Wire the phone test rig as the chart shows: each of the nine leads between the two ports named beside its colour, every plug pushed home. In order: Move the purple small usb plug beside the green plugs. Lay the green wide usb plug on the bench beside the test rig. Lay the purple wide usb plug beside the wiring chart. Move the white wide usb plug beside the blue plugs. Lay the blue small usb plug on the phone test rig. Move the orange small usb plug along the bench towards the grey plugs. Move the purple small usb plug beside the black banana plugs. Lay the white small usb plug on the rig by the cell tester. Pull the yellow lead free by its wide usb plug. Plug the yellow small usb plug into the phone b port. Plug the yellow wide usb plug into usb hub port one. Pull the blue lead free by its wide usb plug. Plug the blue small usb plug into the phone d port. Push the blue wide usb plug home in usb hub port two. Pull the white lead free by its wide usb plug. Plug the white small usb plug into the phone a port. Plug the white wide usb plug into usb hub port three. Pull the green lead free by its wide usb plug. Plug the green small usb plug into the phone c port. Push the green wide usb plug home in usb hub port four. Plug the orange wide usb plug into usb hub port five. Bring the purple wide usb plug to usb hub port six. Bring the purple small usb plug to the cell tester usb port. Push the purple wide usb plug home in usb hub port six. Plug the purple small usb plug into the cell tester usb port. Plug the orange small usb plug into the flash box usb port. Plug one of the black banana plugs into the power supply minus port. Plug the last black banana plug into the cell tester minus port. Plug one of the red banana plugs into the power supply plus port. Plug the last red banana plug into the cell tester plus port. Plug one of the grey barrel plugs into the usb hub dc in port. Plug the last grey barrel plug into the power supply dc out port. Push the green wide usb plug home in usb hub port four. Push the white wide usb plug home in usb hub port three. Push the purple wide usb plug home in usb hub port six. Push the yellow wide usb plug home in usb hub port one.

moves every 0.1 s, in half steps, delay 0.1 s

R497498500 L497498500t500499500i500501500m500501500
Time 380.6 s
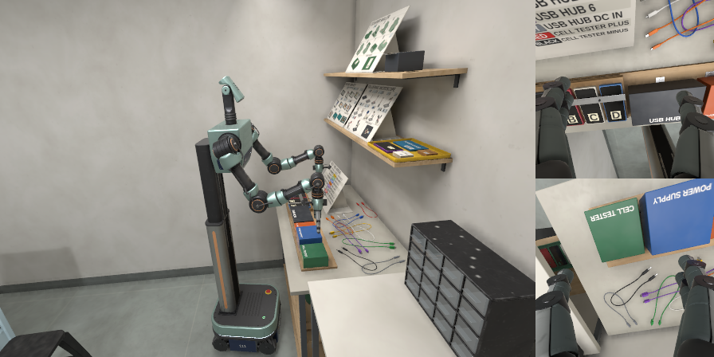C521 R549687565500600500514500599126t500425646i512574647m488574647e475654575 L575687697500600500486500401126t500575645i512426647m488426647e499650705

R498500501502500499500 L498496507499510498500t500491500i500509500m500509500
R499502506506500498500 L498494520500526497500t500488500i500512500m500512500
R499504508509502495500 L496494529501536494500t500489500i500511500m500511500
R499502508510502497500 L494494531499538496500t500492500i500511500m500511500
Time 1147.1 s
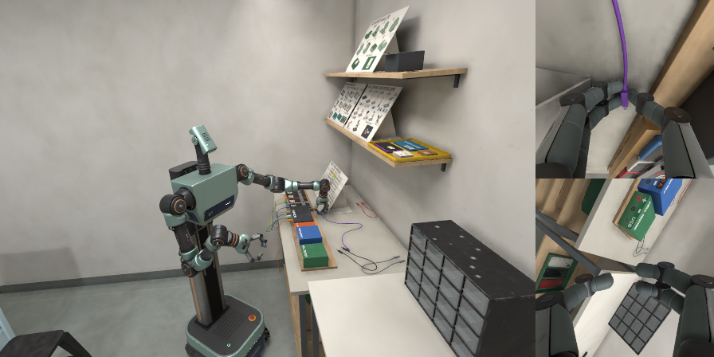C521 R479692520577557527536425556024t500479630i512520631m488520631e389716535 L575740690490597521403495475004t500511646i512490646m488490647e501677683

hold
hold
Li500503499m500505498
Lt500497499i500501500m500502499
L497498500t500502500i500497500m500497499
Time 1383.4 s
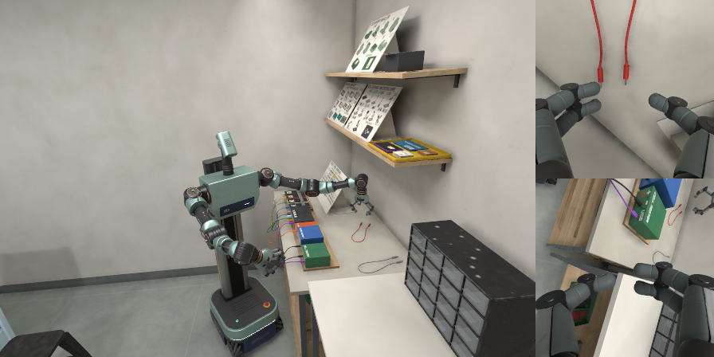C521 R495698502556567549558427535020t500481630i512518630m488518630e422680538 L634722646507599510415500553055t500537635i512464636m488464636e558682671

L497506503497500497500t500498498i500504495m500504495
L496516501495500494500t500488495i500512495m500512495
L494520502495500491500
L494520502495500491500i500510498m500510498
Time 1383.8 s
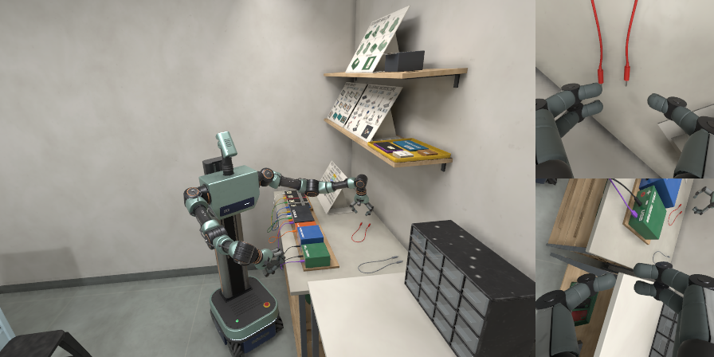C521 R495698502556567549558427535020t500481630i512518630m488518630e422680538 L634724646509599509415503553047t500533633i512469632m488469632e558683674

L496520501494500492500m500506499
L494520499494500492500t500497500i500505500m500506500
L496522501495500491500t500495499i500500499m500500499
L496520501495500491500t500492498i500502499m500502499
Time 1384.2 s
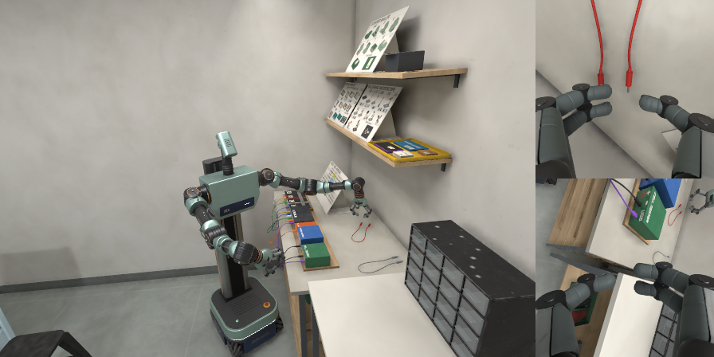C521 R495698502556567549558427535020t500481630i512518630m488518630e422680538 L633729646515599505416510553029t500525630i512479630m488479631e556685681

L496510501t500497500i500502500m500502500
Lt500500499i500504499m500504499
Lt500501501i500502501m500501501
Lt500498499i500502499m500502499
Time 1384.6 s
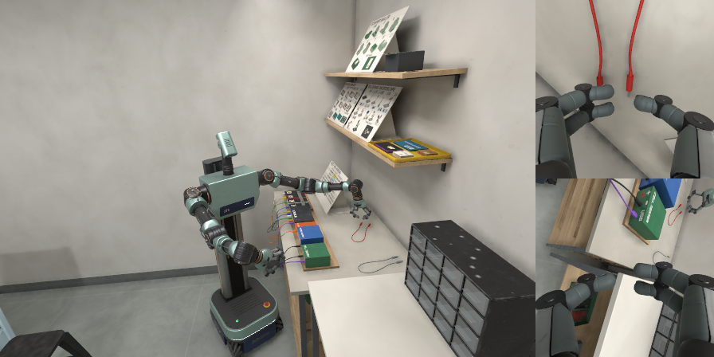C521 R495698502556567549558427535020t500481630i512518630m488518630e422680538 L633732646519598503416514553021t500520628i512482630m488482630e555685685

L497494503t500501501i500499501m500500501
L503478513t500500501i500499501
L508464522i500499501
L505470519
hold
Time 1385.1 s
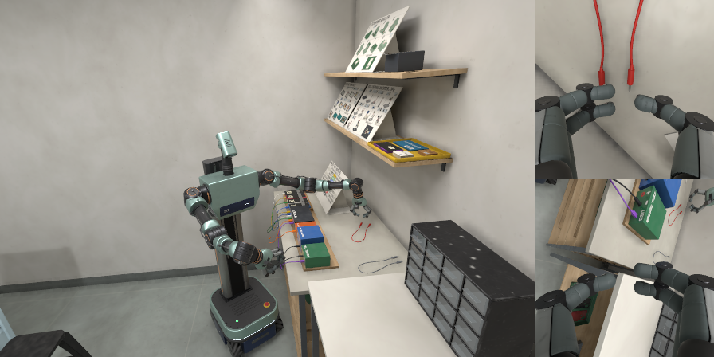C521 R495698502556567549558427535020t500481630i512518630m488518630e422680538 L634728648519598503416514553021t500520630i512481631m488482631e555683686

L497496503
hold
L496502501
L493524495
L491548489
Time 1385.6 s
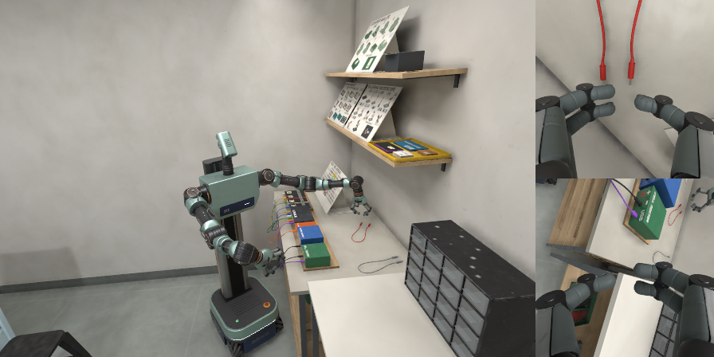C521 R495698502556567549558427535020t500481630i512518630m488518630e422680538 L635727649518598503416514553021t500519630i512481631m488482631e556682686

L488560486
L490558488
L491544492
L496526498
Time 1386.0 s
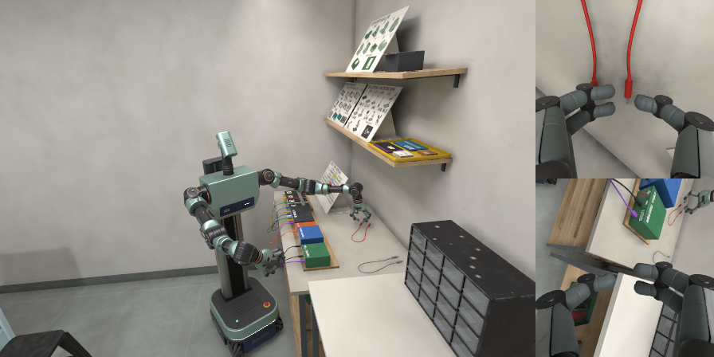C521 R495698502556567549558427535020t500481630i512518630m488518630e422680538 L634739646518598503416514553021t500519630i512481631m488482631e554688685

L496518501
L496516501
L496510501
hold
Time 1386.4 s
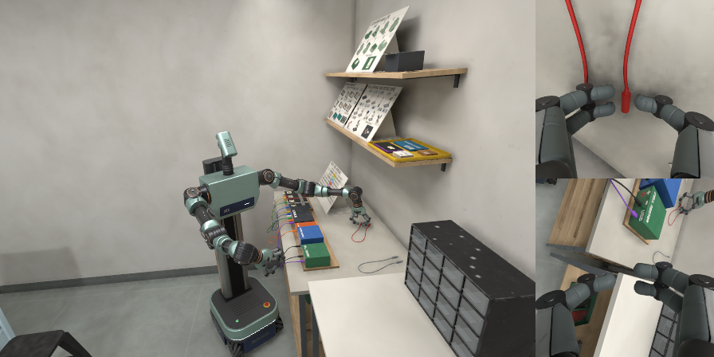C521 R495698502556567549558427535020t500481630i512518630m488518630e422680538 L633744646518598503416514553021t500519630i512481631m488482631e553690684

hold
L498502501t500495500i500505500m500505500
L498504501
Li500505500m500505500
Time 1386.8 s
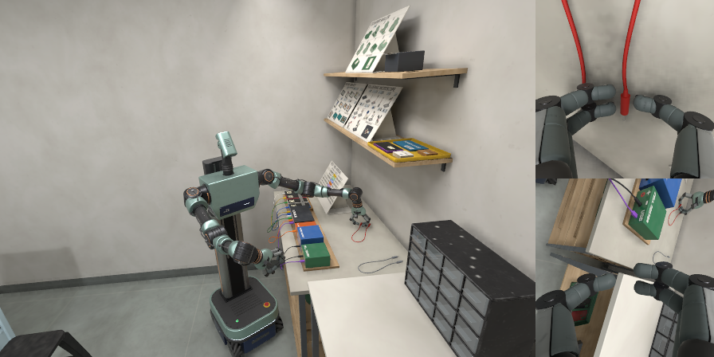C521 R495698502556567549558427535020t500481630i512518630m488518630e422680538 L633745646518598503416514553016t500517629i512483631m488484631e553690684

Lt500498501i500505500m500506500
Lt500498501i500505500m500505500
Lt500498501i500505500m500506500
Lt500502501i500505500m500500499
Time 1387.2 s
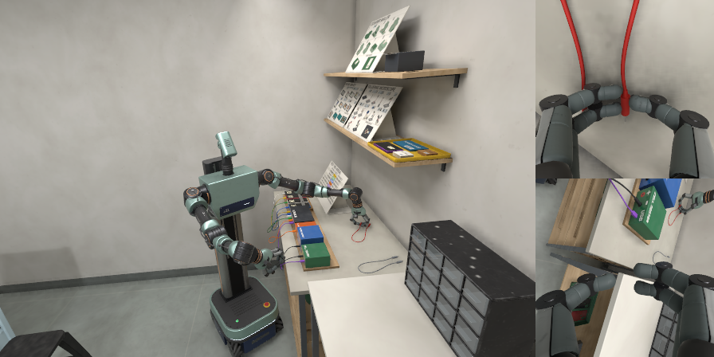C521 R495698502556567549558427535020t500481630i512518630m488518630e422680538 L633745646518598503416514553006t500513629i512489631m488490631e553691683

Li500505500m500500499
L497502503500500503500t500501500i500501499m500502499
L494502505507500512500t500497500i500501499m500504499
L492502506514500523500t500497499i500501498
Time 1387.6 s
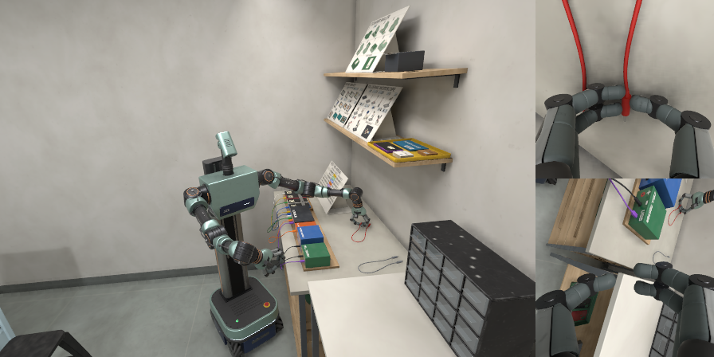C521 R495698502556567549558427535020t500481630i512518630m488518630e422680538 L633745646517599504416512553005t500514629i512492630m488490631e553690683

L491502502513500518500i500502499
L492502499506500508500t500497499m500504499
hold
hold
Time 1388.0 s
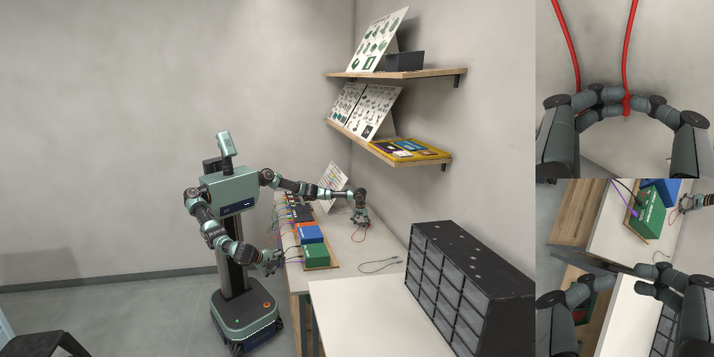C521 R495698502556567549558427535020t500481630i512518630m488518630e422680538 L632745647507599510415501553004t500513629i512492630m488491631e555690673

Lt500496498i500503499m500504498
Lt500493496i500506497m500507496
Lt500489494i500509496m500510495
Lm500510495
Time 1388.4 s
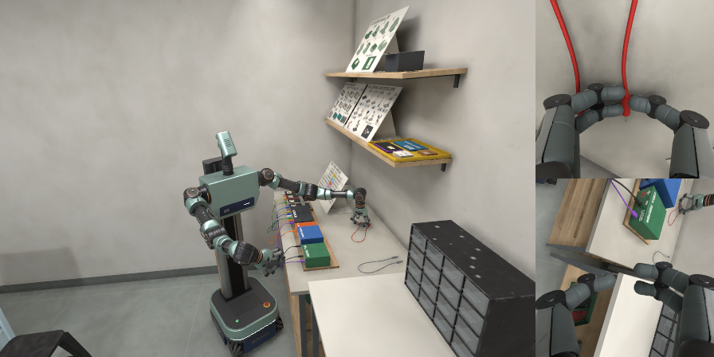C521 R495698502556567549558427535020t500481630i512518630m488518630e422680538 L632745647507599510415501553003t500512629i512492629m488492630e555690672

hold
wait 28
L494500502
L494498502
R496498501502502499500 L497496503
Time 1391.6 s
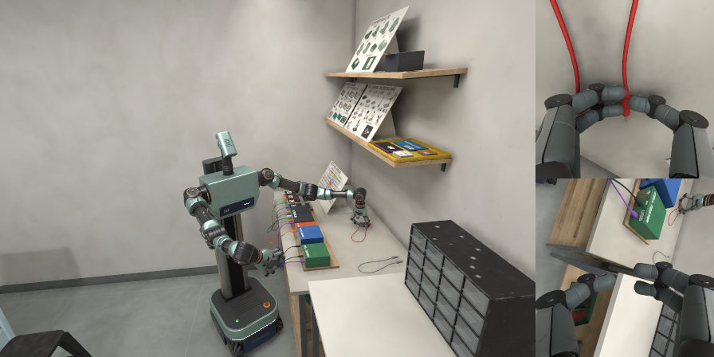C521 R495698502556567549558427535020t500481630i512518630m488518630e422680538 L632745647507599510415501553003t500512629i512493630m488492631e555690673

R496498501503504500500 L497494503
R496498501503504500500 L496488501
R497496503503504500500 L496484501
R496496501504504499500 L496480501
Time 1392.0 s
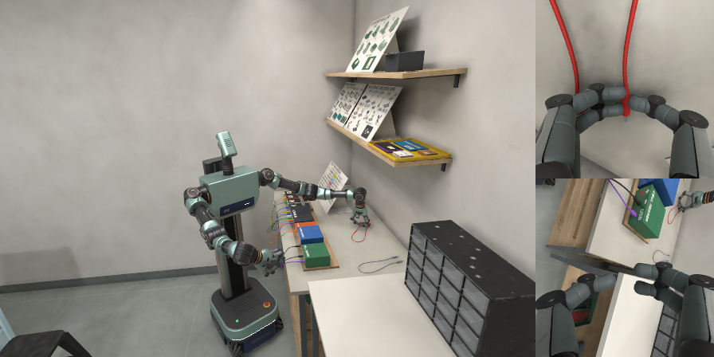C521 R495698502556567549559426533020t500481630i512518630m488518630e421681538 L632745647507599510415500553002t500512629i512493630m488492631e555690673

R496498501504504499500 L496476501
R496498501504506499500 L497470500
R494498502506506501500 L496464498502500499500
R494498502506508501500 L492454496505502493500
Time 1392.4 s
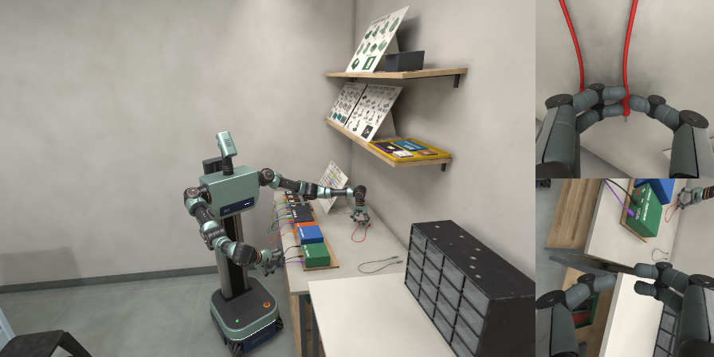C521 R495698502558565549560425528020t500481630i512518630m488518630e421682539 L632740647507599510415500553002t500512629i512493630m488492631e555689674

R496498501507508499500 L488444495508504485500
R496498501507508499500 L485440494514504476500
R494496502507508499500 L483444496518506472500
R494496502507508499500 L483450496520506471500
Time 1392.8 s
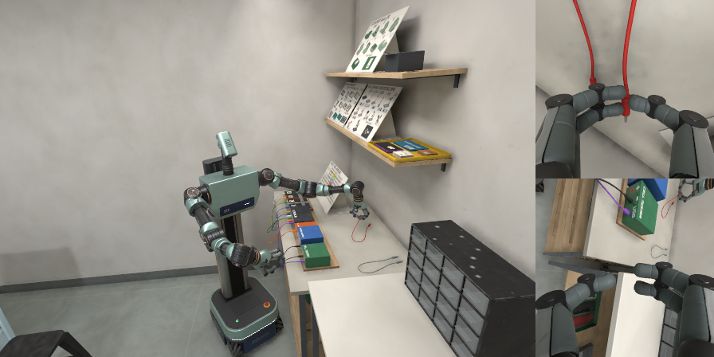C521 R495698502561563549562424521020t500481630i512518630m488518630e420684539 L631730646517597516417506555002t500512629i512493630m488492631e555688679

R496498501508508501500 L485454497520506468500
R496498501508510501500 L483456498520508468500
R494498502507510499500 L483460501520508468500
R494496502507508499500 L483460501520508468500
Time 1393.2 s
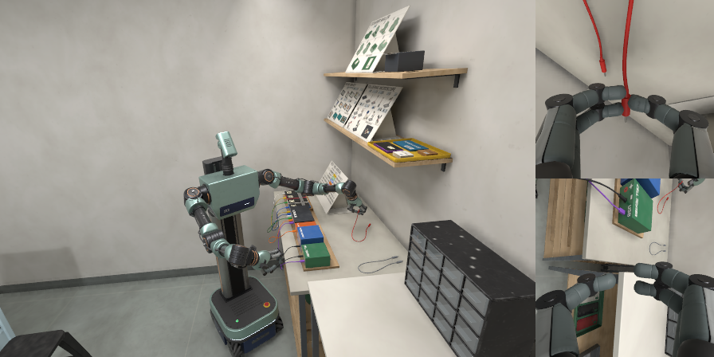C521 R495698502564560548563423513020t500481630i512518630m488518630e418686539 L629720645540587528422516561002t500512629i512493630m488492631e553689686

R496498501509508498500 L483460501518506469500
R497498503510508499500 L482458500518506469500
R496498501508508501500 L482456500519508466500
R494496502507508499500 L480456501517508467500
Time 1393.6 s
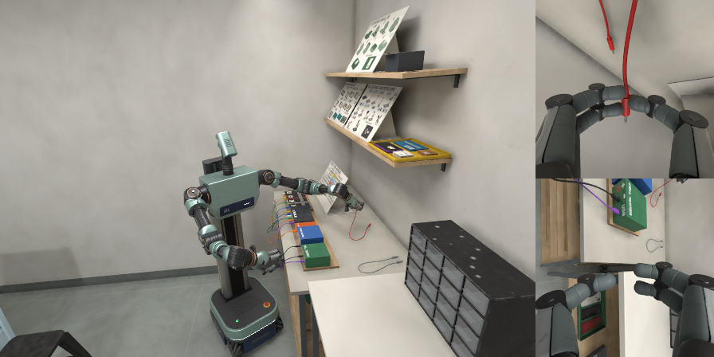C521 R494698502567557548563423504020t500481630i512518630m488518630e417689539 L626711645560571537431524568002t500512629i512493630m488492631e552689690

R494498502507510499500 L478454502517508467500
R495498504510510499500 L477448501516508466500
R496496501510508499500 L477446501516508466500
R496498501507508499500 L478444502516506466500
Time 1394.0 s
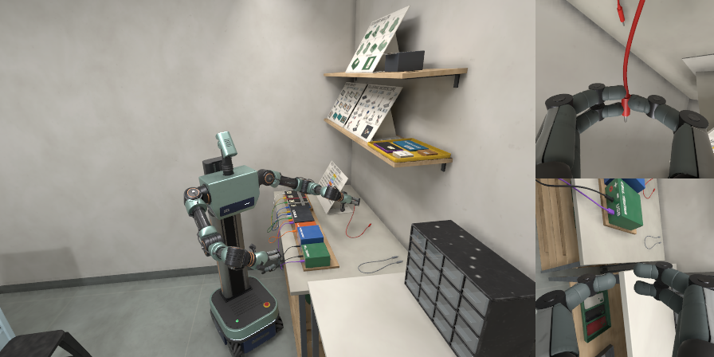C521 R494697502570554546563423495020t500481630i512518630m488518630e415692540 L623701644578549540442531575002t500512629i512493630m488492631e550689694

R497498503507508499500 L477442504516506466500
R495498504508508501500 L475438505516504466500
R494498502510508499500 L477434506517502465500
R496498501509508498500 L477430506519500466500
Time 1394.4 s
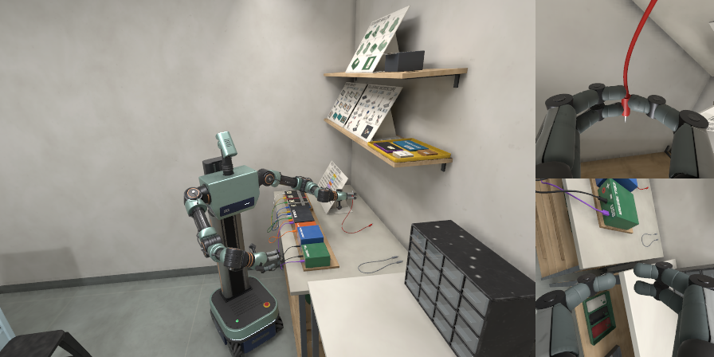C521 R494697502572552545563423487020t500481630i512518630m488518630e414694541 L618689644588524540454535582002t500512629i512493630m488492631e549687698

R496498501507508499500 L475428508519498466500
R496498501508508501500 L474424509517494467500
R495498504510508499500 L472424510516492469500
R497498503509508498500 L472422510517490473500t500489493i500509495m500511494
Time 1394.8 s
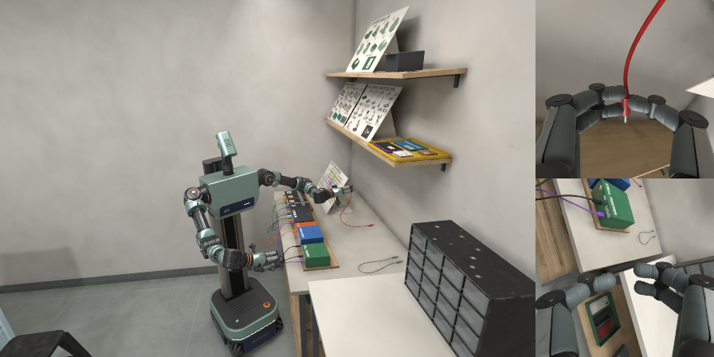C521 R493697502575549544562424478020t500481630i512518630m488518630e413696541 L614673645590497543461534586002t500512629i512493630m488492631e548689698

R496498501507508499500 L471422509516490476500
R496496501508508501500 L468422508513490481500
R494498502510508499500 L465424508511488485500
R495498504509508498500 L464424507511488488500
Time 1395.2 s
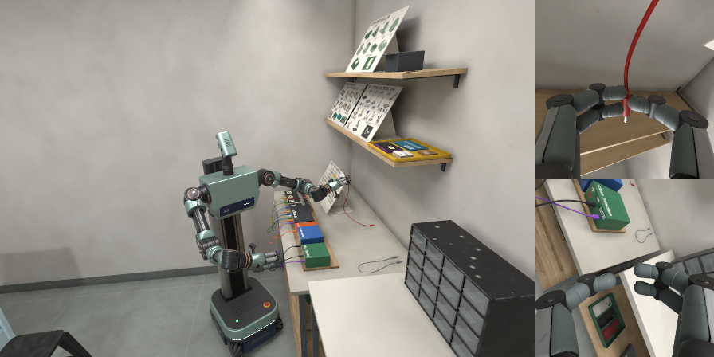C521 R493697502578546543560426470020t500481630i512518630m488518630e411698542 L608657647585477547460531586002t500512629i512494630m488492631e549690696

R496498501507508499500 L461424506508490491500
R496498501508508501500 L461422506506490495500
R495498504510508499500 L460424508507492499500
R497498503510508499500 L460424508507496502500
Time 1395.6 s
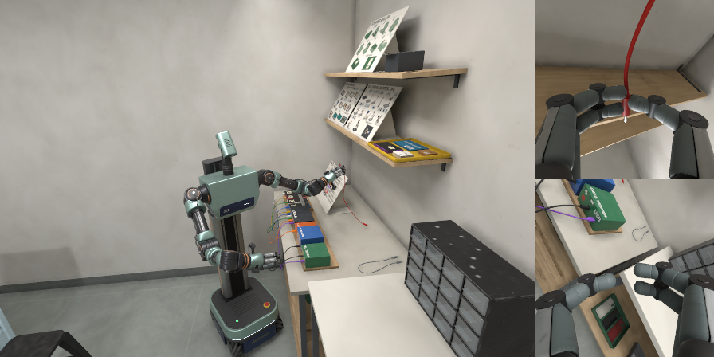C521 R493697502580543541558428462020t500481630i512518630m488518630e410701543 L600641648579469552455528585002t500512629i512494630m488492631e550692689

R497496503507506499500 L460428508504498502500
R496496501504504499500 L474456506501500502500
L490484503
hold
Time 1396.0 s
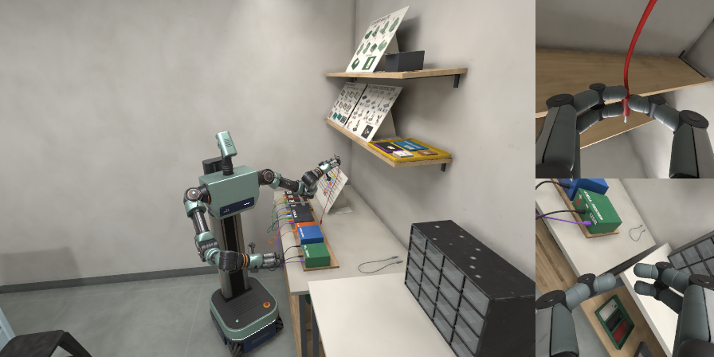C521 R493696503582541539556430455020t500481630i512518630m488518630e409703544 L593628649579469553453525585002t500512629i512494630m488492631e552692682

hold
L497498503
hold
R497498500
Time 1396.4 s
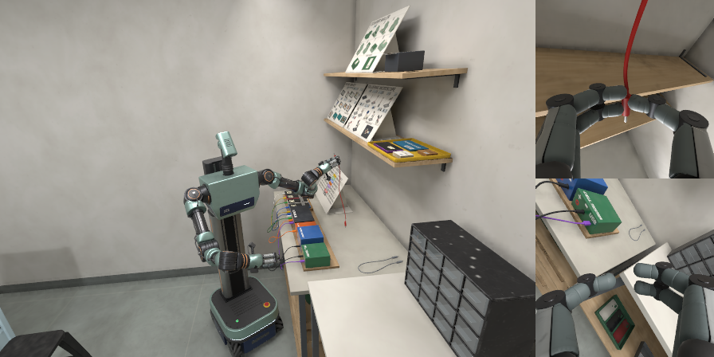C521 R493696503583541539556430455020t500481630i512518630m488518630e409703544 L593628649579469553453525585002t500512629i512494630m488492631e552692682

R497498500
hold
hold
hold
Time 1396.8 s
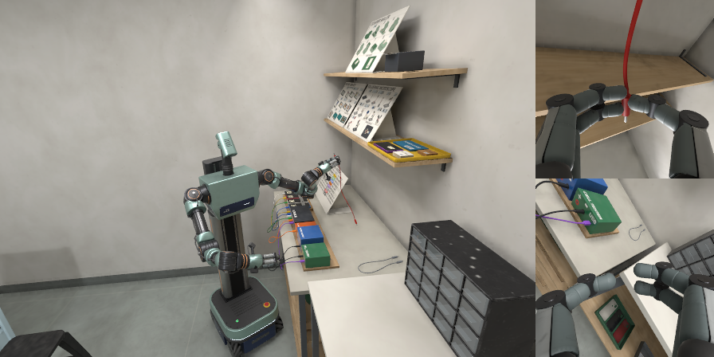C521 R493696502582541539556430455020t500481630i512518630m488518630e409702544 L593628649579469553453525585002t500512629i512494630m488492631e552692682

hold
hold
R496498501503504500500 L480468504501502504500
R496498501507506499500 L462438508502504509500
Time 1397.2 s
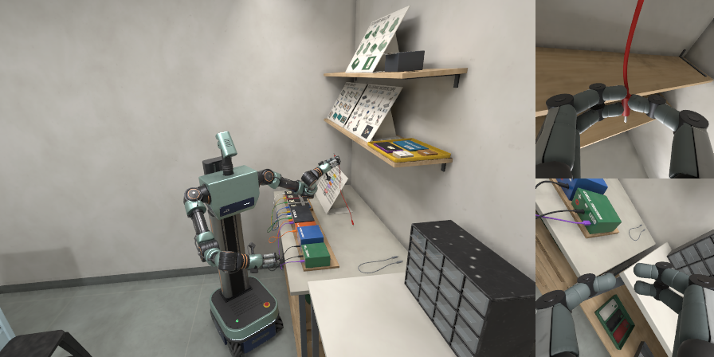C521 R493696502583541539556430455020t500481630i512518630m488518630e409702544 L593628649579469553453525585002t500512629i512494630m488492631e552692682

R494498502510508499500 L450424508503506510500
R494498502510508499500 L453430503503508510500
R496498501508508501500 L470444483503516510500
R496498501508508501500 L488458458504524507500
